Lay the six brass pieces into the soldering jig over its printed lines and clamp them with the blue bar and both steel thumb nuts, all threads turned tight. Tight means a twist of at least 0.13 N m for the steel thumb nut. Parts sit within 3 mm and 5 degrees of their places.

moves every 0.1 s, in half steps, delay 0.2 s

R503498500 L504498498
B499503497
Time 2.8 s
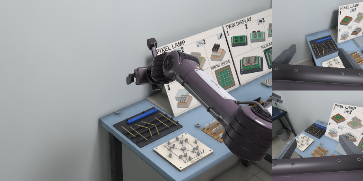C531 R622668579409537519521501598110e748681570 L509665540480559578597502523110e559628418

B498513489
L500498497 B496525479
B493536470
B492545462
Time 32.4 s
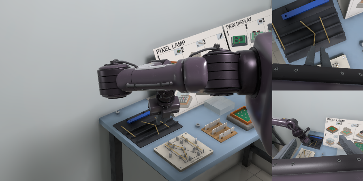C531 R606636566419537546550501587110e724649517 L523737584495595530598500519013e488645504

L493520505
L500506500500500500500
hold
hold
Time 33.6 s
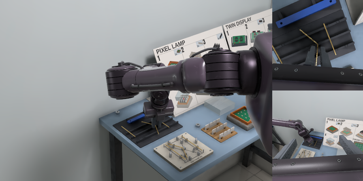C531 R606636566419537546550501587110e724649517 L521747588495596527598500518013e492650508

hold
L501498498500500500487
hold
hold
hold
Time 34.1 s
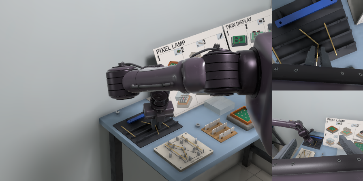C531 R606636566419537546550501587110e724649517 L521748587495596527598500518006e492650508

hold
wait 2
L501476498
L503456497500496500500
L503456493498484499500
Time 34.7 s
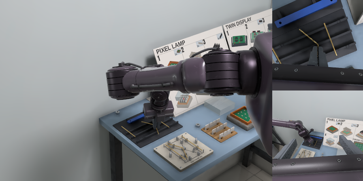C531 R606636566419537546550501587110e724649517 L521746588495596527598500518002e492649507

L507464488498472496500
L511472483497458495500
L513480480495448493500
L518486478493438492500
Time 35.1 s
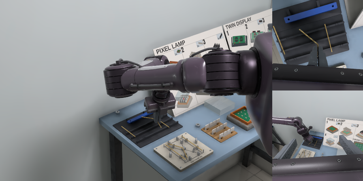C531 R606636565419537546550501587110e724649517 L522738585492597525592498538002e491647507

L517488475492430491500e517508524
L519490474492428491500e517506524
L520490472493428492500e515502523
L520490472495428491500e511484527
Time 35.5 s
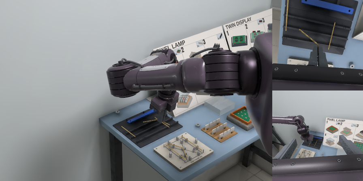C531 R606636566419537546550502587110e724649518 L526735580489598514561495579002e494649511

L521492474493428489500e507468529
L521492474493426489500e507466526
L521494474492426491500e508466525
L520498472491428495500e510464526
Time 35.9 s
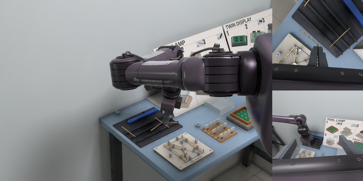C531 R606636566419537546550501587110e724649518 L531734575491600504509497599002e495643515

L520498472493428499500e515466530
L521498474492428504500e521464535
L519500474491426505500e525472536
L519502474489426507500e525480530
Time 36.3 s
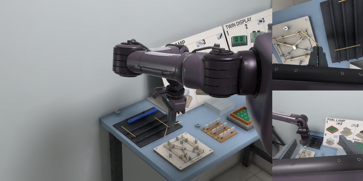C531 R606636566419537546550501587110e724649518 L535734569493600494455503589002e497635521

L520506472489428507500e524482527
L521506474492428507500e519482521
L521504474492428507500e518486519
L521506474491428505500e511500512
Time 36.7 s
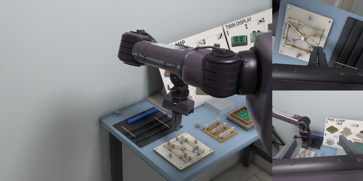C531 R606636566419537546550502587110e724649517 L539735564495598483414504551002e501631526

L521510474491428505500e505516504
L520518475491432505500e503522500
L516524480493442505500
L510530488495464503500
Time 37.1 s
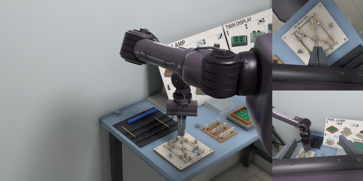C531 R606636566419537546550501587110e724649518 L544739558503596474400501493002e502632527

L505530494499486502500
L503520497500496500500
hold
hold
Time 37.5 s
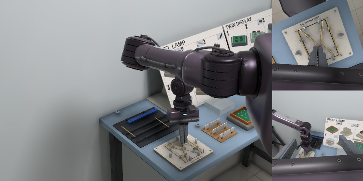C531 R606636566419537546550502587110e724649518 L545744557505596473402500482002e503637527

hold
L500502497
L501508498500502500500
L501510498
L501508498
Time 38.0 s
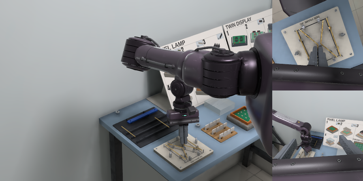C531 R606636566419537546550501587110e724649518 L546745557505596473402500483002e504637527

hold
hold
hold
hold
L501498498500500500511
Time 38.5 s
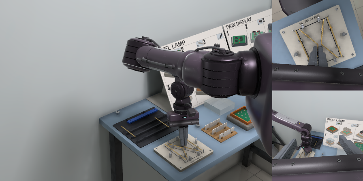C531 R606636566419537546550501587110e724649518 L546746557505596473402500482002e504638528

hold
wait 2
L500498497
hold
hold
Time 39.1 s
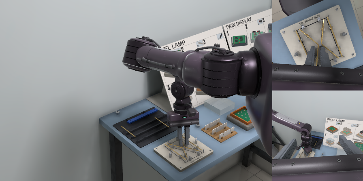C531 R606636566419537546550501587110e724649518 L546746557505596473402500483013e504638528

L500478497
L498458499502504501500
L495458506504516498500
L493468512505530497500
L489478520505546497500e513476516
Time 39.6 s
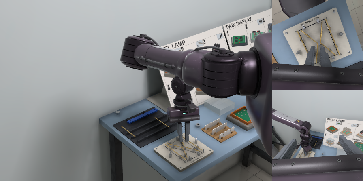C531 R606636565419537546550501587110e724649518 L545739558504597474400501491013e502634527

L486486527508558496500
L486490533512566494500
L486494533512570494500
L485496532512572494500
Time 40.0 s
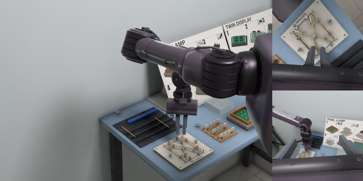C531 R606636566419537546550502587110e724649518 L542736564498598480405504530013e504630529

L484496533512572494500e505482507
L484496533512572494500e502482504
L486496533511572496500e503482503
L485498532509570505500e514488508
